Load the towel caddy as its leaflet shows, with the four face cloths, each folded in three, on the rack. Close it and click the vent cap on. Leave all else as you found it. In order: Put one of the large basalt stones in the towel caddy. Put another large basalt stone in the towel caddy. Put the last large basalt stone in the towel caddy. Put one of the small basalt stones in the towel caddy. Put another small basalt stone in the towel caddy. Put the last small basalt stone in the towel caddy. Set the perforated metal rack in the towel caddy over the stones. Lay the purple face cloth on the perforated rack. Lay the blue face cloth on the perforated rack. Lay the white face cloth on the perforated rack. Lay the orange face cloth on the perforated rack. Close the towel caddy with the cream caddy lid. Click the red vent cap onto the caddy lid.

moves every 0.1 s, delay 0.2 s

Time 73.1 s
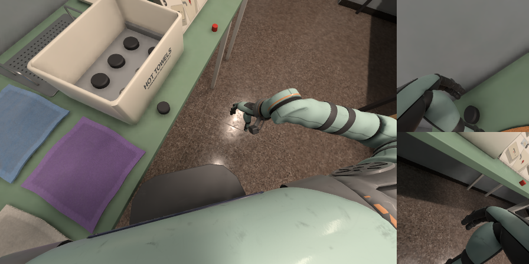C571 R546622308504598481454519587073t512497604i518582605m503582606e626570272 L286588242502600500599498489065t513500605i518422605m503422605e371521209

L485517492
L491510496
L497504497500500501500
L500501499
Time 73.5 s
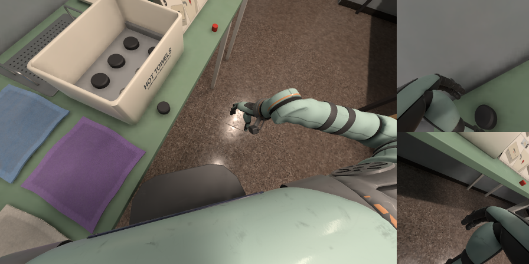C571 R546622308504598481454519587073t512497604i518582605m503582606e626570272 L277596236501600500600499493065t513500605i518422605m503422605e368530219

hold
hold
hold
hold
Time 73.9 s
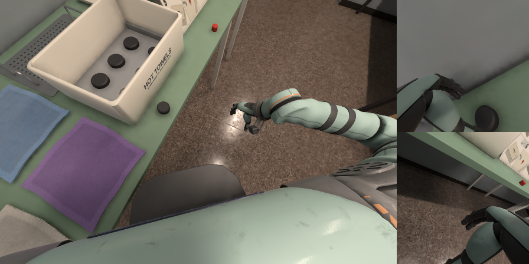C571 R546622308504598481454519587073t512497604i518582605m503582606e626570272 L276597236500600500600500493065t513500605i518422605m503422605e368531219

L503498500
hold
L502497500
L502498500
hold
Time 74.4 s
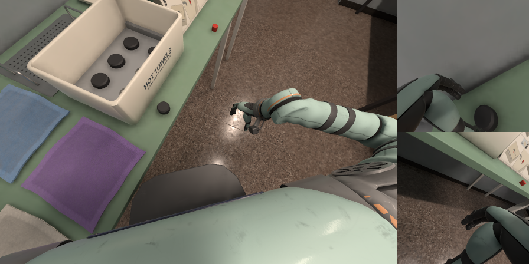C571 R546622308504598481454519587073t512497604i518582605m503582606e626570272 L276597236500600500600500493065t513500605i518422605m503422605e368530219

hold
L501501499
L502504499
L502510499
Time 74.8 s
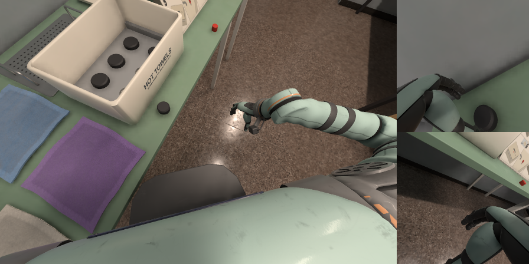C571 R546622308504598481454519587073t512497604i518582605m503582606e626570272 L277597236500600500600500493065t513500605i518422605m503422605e368530219

L501516499
L501518499
L502517498
L502512498500499501500e498509499
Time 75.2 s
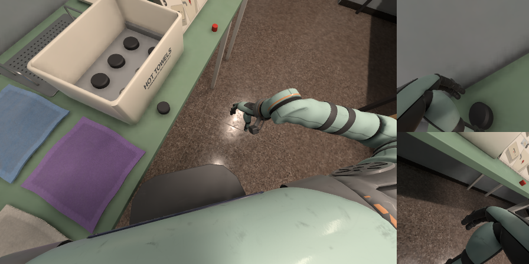C571 R546622308504598481454519587073t512497604i518582605m503582606e626570272 L277604236501600500600499493065t513500605i518422605m503422605e367534220

L501506499
hold
hold
hold
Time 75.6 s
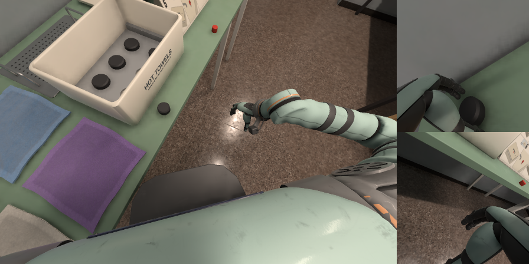C571 R546623308504598481454519587073t512497604i518582605m503582606e625571272 L277610236500600500600500494065t513500605i518422605m503422605e367537221

L501498500t500498500i500502500m500503500
Lt500496500i500505500m500505500
Lt500496500
Lt500496500i500505500m500505500
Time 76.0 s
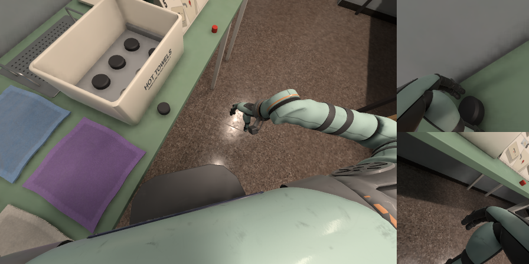C571 R546623308504598481454519587073t512497604i518582605m503582606e625571272 L277610236500600500600500494063t513499605i518423605m503423605e367537221

Lt500496500i500505500m500505500
Lt500496500i500505500m500505500
Lt500496500i500505500m500505500
Lt500496500i500505500m500505500
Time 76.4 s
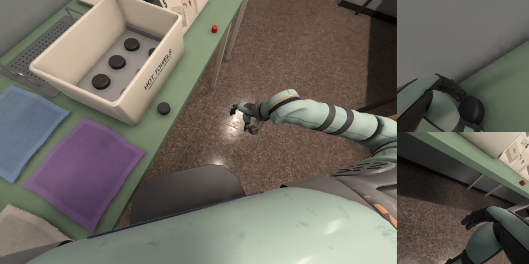C571 R546623308504598481454519587073t512497604i518582605m503582606e625571272 L277610236500600500600500494052t513494605i518429605m503429605e367537221

Lt500496500i500505500m500505500
Lt500496500i500505500m500505500
Lt500496500i500505500m500505500
Lt500501500i500501500m500505500
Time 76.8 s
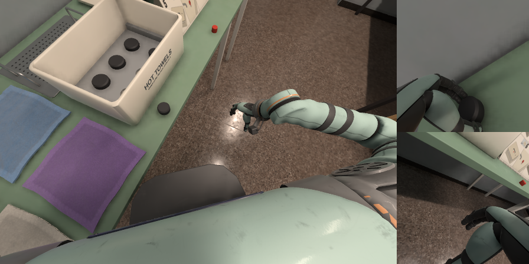C571 R546623308504598481454519587073t512497604i518582605m503582606e625571272 L277610236500600500600500494042t513490605i518435605m503435605e367537221

Lt500496500i500502500m500501500
Lt500490499i500505499m500501499
Lt500486499i500507499m500502499
Lt500490499i500505499
Lt501489499i499507499m500505499
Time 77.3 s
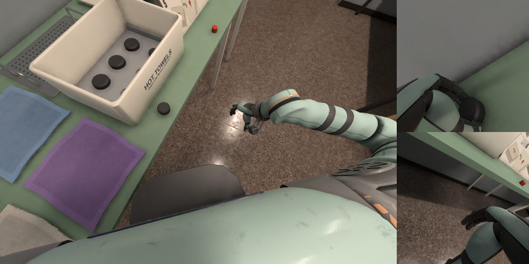C571 R546623308504598481454519587073t512497604i518582605m503582606e625571272 L277610236500600500600500494039t513489605i518437605m503437605e367537221

hold
hold
L503493499
L504486500
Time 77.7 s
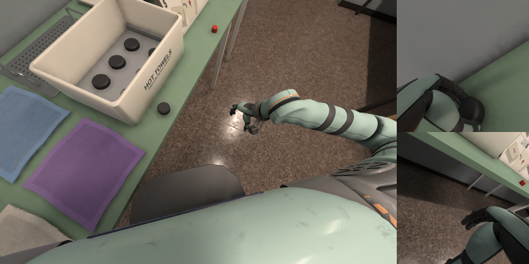C571 R546623308504598481454519587073t512497604i518582605m503582606e625571272 L277610236500600500600500494038t513488605i517437605m503438605e367537221

L507475500501500500500
L511465502501501500500
L519461507500503500500t500487498i500508499
L527462513500506500500t500486498i500509499
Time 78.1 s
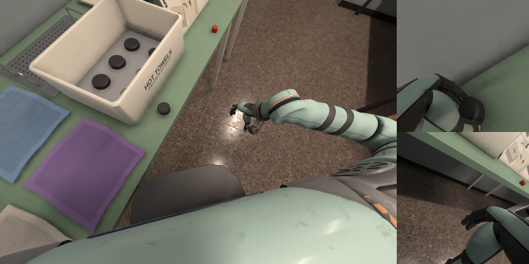C571 R546623308504598481454519587073t512497604i518582605m503582606e626571272 L279603236500600500600500494038t513488605i517437605m503438605e369528216

L533470520500510499500t500485497i500510498
L537479526500512499500m501505499
L539484528500513499500e513481486
L540485528501513499500t501485498
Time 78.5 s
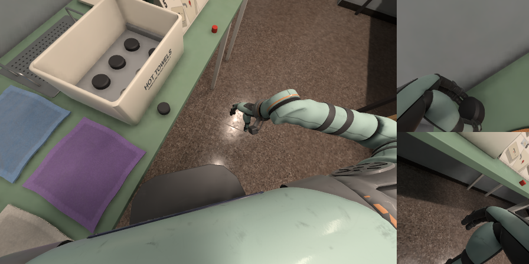C571 R546623308504598481454519587073t512497604i518582605m503582606e625571272 L291589244500600500598500483038t513488605i518437606m503438605e374516204

L541485529501514499500
L540484529501514499500
L540485528500514499500
L540485528500513499500
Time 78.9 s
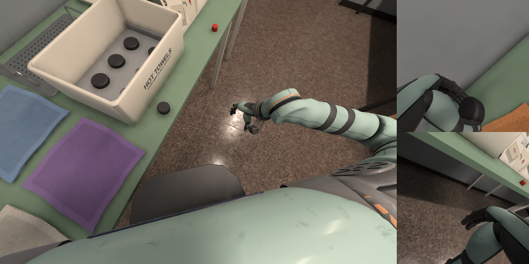C571 R546622308504598481454519587073t512497604i518582605m503582606e625570272 L308582256500600500593500463038t512488604i518438605m504438606e380508199

L540485528500513499500
L540485528500514499500
L540486529501514499500e501501497
L540487528501514499500e499503499
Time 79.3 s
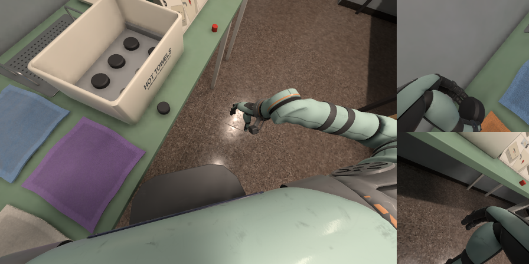C571 R546622308504598481454519587073t512497604i518582605m503582606e625570272 L325576268500600500584500445038t512488604i518438605m504438606e382505197

L541489527500515499500e498503502
L542491527500516499500e496503504
L543493527500516499500e494505506
L543495527500516499500
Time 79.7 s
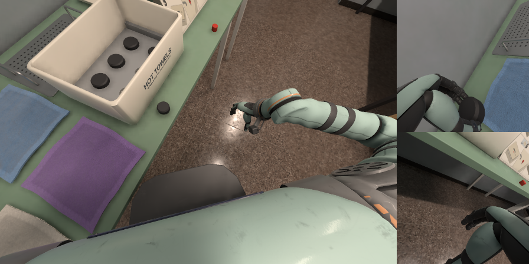C571 R546622308504598481454519587073t512497604i518582605m503582606e625570272 L343571281500600500570500428038t512488604i518438605m504438606e382506196

L543497526500517499500
L543496526501517500500t502485498m500505498
L542496525501517500500
L542496525500517499500
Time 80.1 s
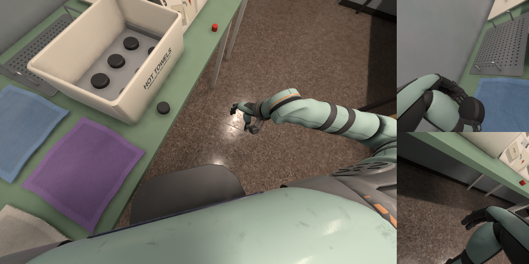C571 R546622308504598481454519587073t512497604i518582605m503582606e625570272 L361569293500600500549500413038t512488604i518438605m504438606e379509201

L542495525500517499500
L542496525500517499500
L542496525501516500500
L542495525501516500500
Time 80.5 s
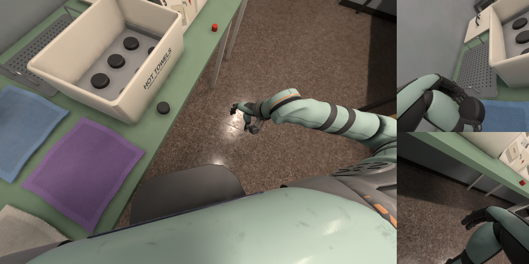C571 R546622308504598481454519587073t512497604i518582605m503582606e625570272 L380568304500600500525500403038t513488605i518438605m504438605e373514211

L543495525500517499500
L542496525500517499500
L542496525501516500500e498517543
L542495525501516500500
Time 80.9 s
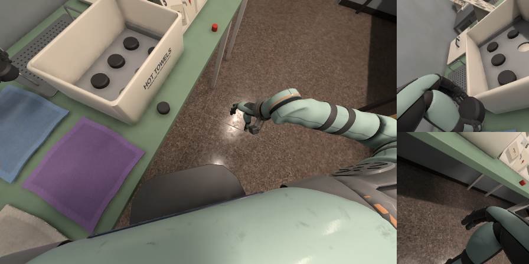C571 R546622308504598481454519587073t512497604i518582605m503582606e625570272 L399567316500600500500500400038t513488605i518438605m504438605e369524227

L542495525501516500500
L542497525501517500500
L542499525500516500500
L542501524500515500500
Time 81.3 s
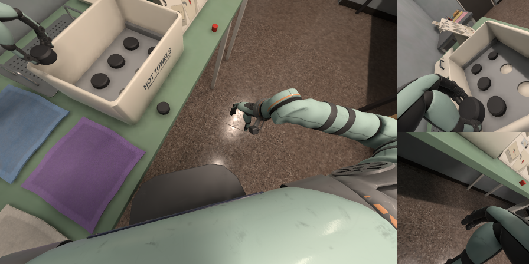C571 R546622307504598481454519587073t512497604i518582605m503582606e625570271 L418566328500600500475500403038t513488605i518438605m504438605e371530246

L542502524501515499500
L542503524501514499500
L542505524501514500500
L539508523501513500500
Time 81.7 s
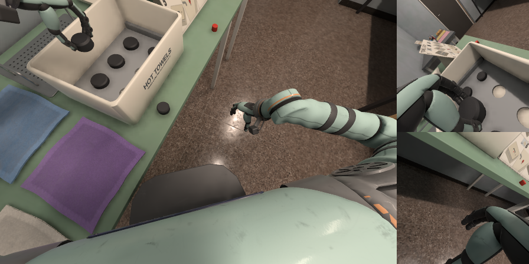C571 R546622307504598481454519587073t512497604i518582605m503582606e625570271 L437567339500600500452500412038t513488605i518438605m504438605e380536265

L528516517501509500500
L516524509501505500500
L507521503
L502513500
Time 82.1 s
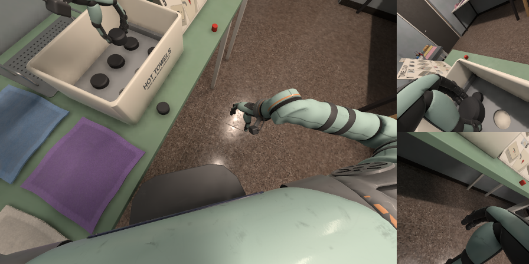C571 R546622307504598481454519587073t512497604i518582605m503582606e625570271 L451573348500600500438500421038t513488605i518438605m504438605e388543276

L500506499
hold
hold
hold
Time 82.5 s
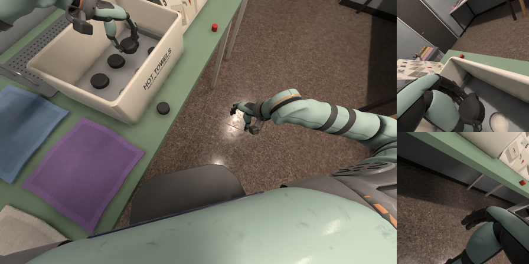C571 R546622307504598481454519587073t512497604i518582605m503582606e625570271 L453579349500600501438500422038t513488605i518438605m504438605e389545277

L499498499
hold
L498498499
hold
L499498498
hold
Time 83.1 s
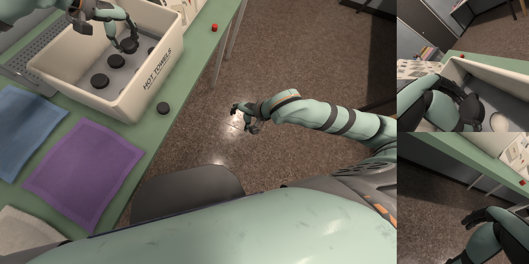C571 R546622307504598481454519587073t512497604i518582605m503582606e625570271 L452579349500600501438501422038t513488605i518438605m504438605e389545277

hold
L500501499
L500505499
L500511499
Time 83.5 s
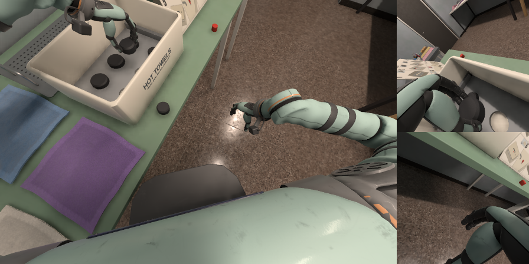C571 R546622307504598481454519587073t512497604i518582605m503582606e625570271 L452580349500600501438501422038t513488605i518438605m504438605e389545277

L500516499
L500520500
L500523500
L500523500500500500500
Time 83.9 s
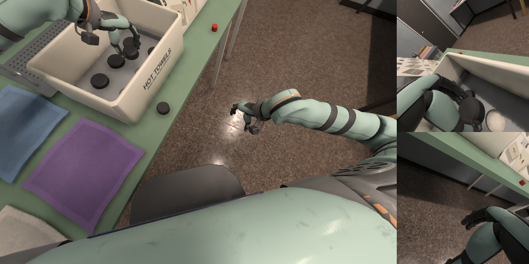C571 R546622307504598481454519587073t512497604i518582605m503582606e625570271 L453587349500600500438500422038t513488605i518438605m504438605e389550276

L500523499
L500521499
L500518499500500500500
L500512499
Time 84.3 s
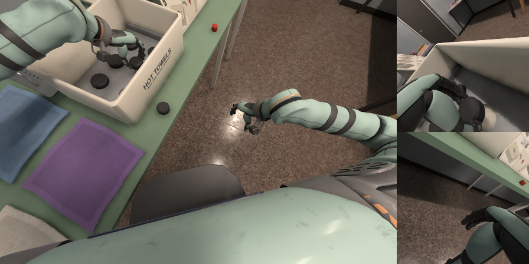C571 R546622307504598481454519587073t512497604i518582605m503582606e625570271 L453598349500600500438500422038t513488605i518438605m504438605e390556276

L500506499
hold
hold
L500498499
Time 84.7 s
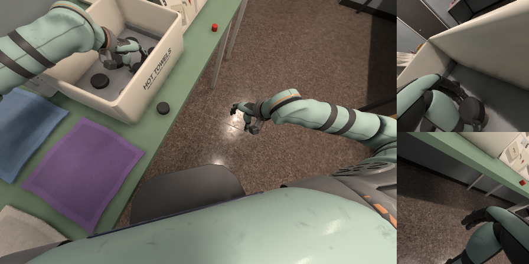C571 R546622307504598481454519587073t512497604i518582605m503582606e625570271 L453602349500600500438500422038t513488605i518438605m504438605e390558276

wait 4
L500498499
hold
hold
L500499499
L500501499
L500502499
L500503499t500485498m500504500
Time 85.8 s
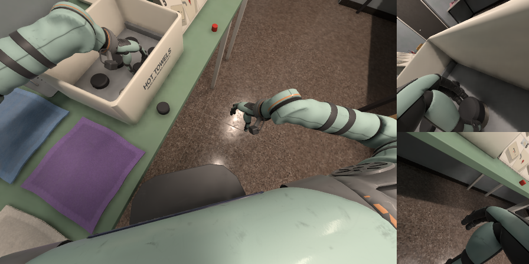C571 R546622307504598481454519587073t512497604i518582605m503582606e625570271 L453603350500600500438500422038t513488605i518438605m504438605e390559276

L500503498
L500502498
L499501499
hold
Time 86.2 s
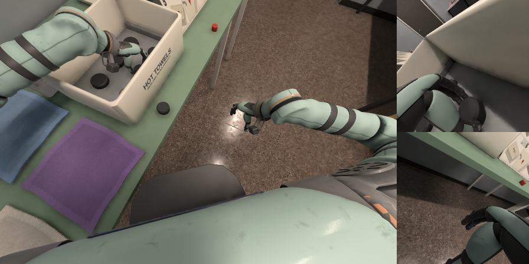C571 R546622307504598481454519587073t512497604i518582605m503582606e625570271 L453605349500600500438500422038t513488604i518438605m503438606e390560275

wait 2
Lt500492499i500505499m500502499
Lt501500500i500501500m500501500
Lt500501500i500499500m500499500
Lt500502500i500498500m500498500
Lt500502500i500498500m500497500
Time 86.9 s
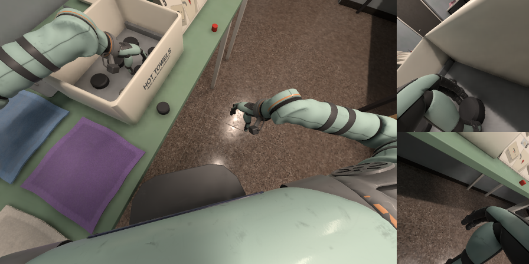C571 R546622307504598481454519587073t512497604i518582605m503582606e625570271 L453605350500600500438500422040t513490605i518437606m503437606e390560275

L500499499t500502500i500497500m500497500
L500499499t500507500i500491500m500490500
Lt500506500i500491500m500490500
Lt500503500m500492499
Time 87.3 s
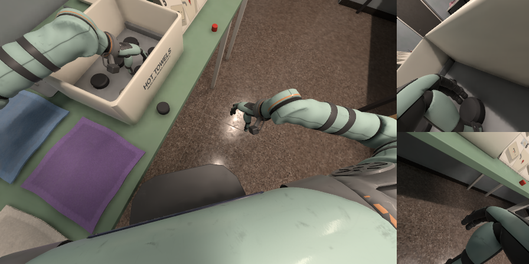C571 R546622307504598481454519587073t512497604i518582605m503582606e625570271 L453605350500600500438500422048t513493605i518432606m503433606e390560275

Lm500497499
hold
hold
R498495502501499500500t500502500i500498500 L500495499
R494491505502497501500t500505501i500495501m500499500 L500491499
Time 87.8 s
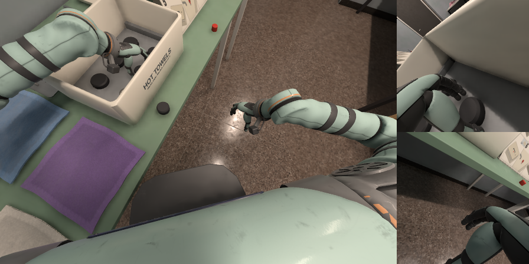C571 R546622307504598481454519587073t512497604i518582605m503582606e625570271 L453605350500600500438500422058t513496605i518426606m503425605e390560275

R488485509504494502500t500502500i500497500e494505510 L499484499
R483479514506492502500t500502500i500498500m500500499e491506515 L499478498
R479473518508490503500t500506501i500496501m500498500 L499473498
R476470519508488503500t500499500i500500501m500500499 L499469499
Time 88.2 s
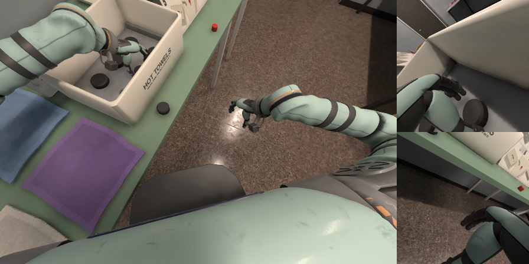C571 R542617311504599485448514584067t513500605i518578605m503581606e623571276 L453600349500600500438500422058t513496605i518426606m503425605e390557276

R473468516507487503500t500504500i500497500m500498500 L499468499
R471467511506486503500t500498499i500502499m500498500 L499468499
R470468502504485502500t500501500i500501500 L499468499
R470468495502484501500t500498499i500503499 L498468498
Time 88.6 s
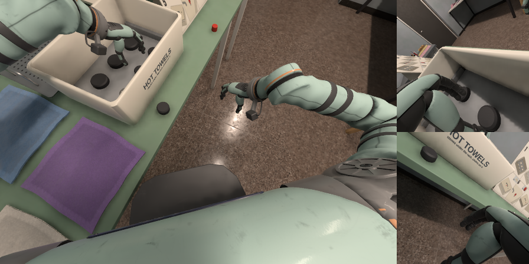C571 R531604319501600497433503574063t513502605i518576606m503580605e616570287 L452588350500600500438500422058t513496605i518426606m503425605e389549277

R469468492501483501500i500501500 L497469497500501500500
R469469490500484501500 L495469497499502500500
R469469489500484500500t500499500e470492530 L491470496499503500500
R469470489500484500500e467492528 L487472494500505500500
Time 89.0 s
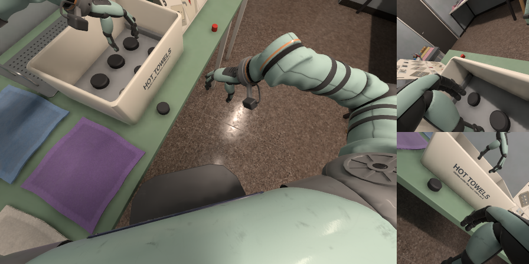C571 R517591318500600500417500555064t513501604i518578605m503578605e606566301 L451574349500600500437500423058t513496605i518426606m503425605e389542277

R468472487500484500500e466490526 L484474492500506500500
R468474485500484501500e465490524 L481476491500507500500
R467477482500484501500e463491522 L480477490500508500500
R467480479500484500500e460493519 L480479490500508500500
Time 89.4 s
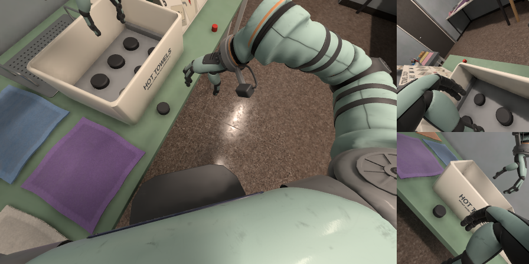C571 R503578313501600500406501533065t513500604i518578605m503578605e591561313 L445563347500600500431500428058t513496605i518426606m503425605e386537273

R469483479500485500500 L482480491500507500500
R473487482499488501500 L485483492500507500500
R482491487499492501500 L490487495500505500500
R490494492500495501500 L495492497
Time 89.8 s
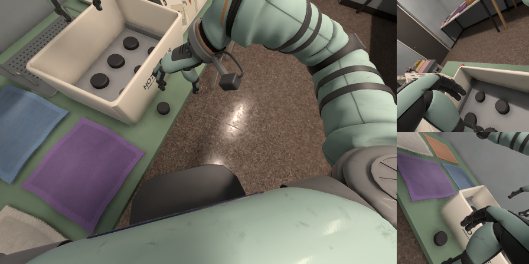C571 R489571304501600500400501510065t513500604i518578605m503578605e575556320 L437554343500600500423500436058t513496605i518426606m503425605e383534270

R497496496 L499495498
R500498498
hold
L501499499500501500500
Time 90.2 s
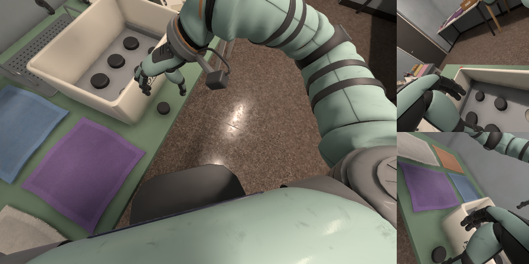C571 R485569301500600500400500503065t513500604i518578605m503578605e571555321 L434551342500600500421500439058t513496605i518426606m503425605e383533269

hold
hold
hold
hold
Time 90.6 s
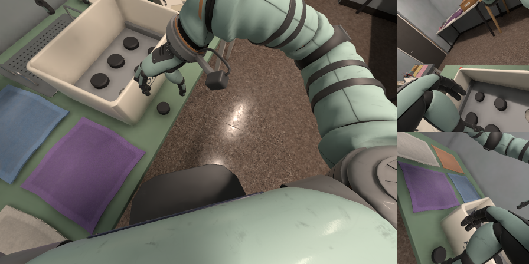C571 R484569302500600500400500504065t513500604i518578605m503578605e571556321 L435551342500600500420500440058t513496605i518426606m503425605e383533269

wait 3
B500498502
L502498499 B501494509
B503488519
B505481529
B506474538
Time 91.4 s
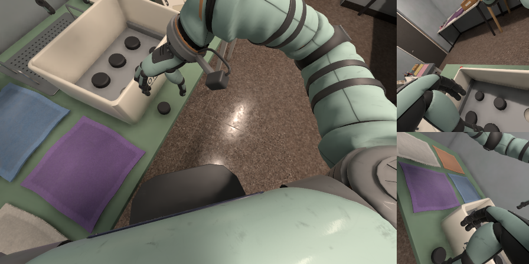C571 R485569302500600500400500504065t513500604i518578605m503578605e572556322 L435551342501600500420500440058t513496605i518426606m503425605e384533270

B507469546
B509464554
B510460561
B511456567
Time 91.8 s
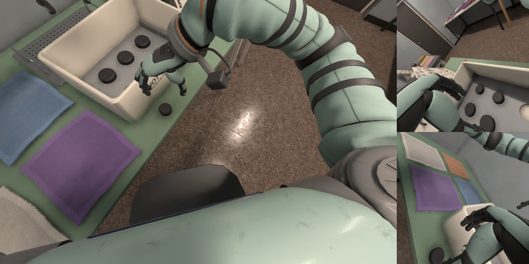C571 R485569302500600500400500504065t513500604i518578605m503578605e571556322 L435551342500600500420500440058t513496605i518426606m503425605e383533270

B513453571
B514451574
L501499500 B514449577
B514449578
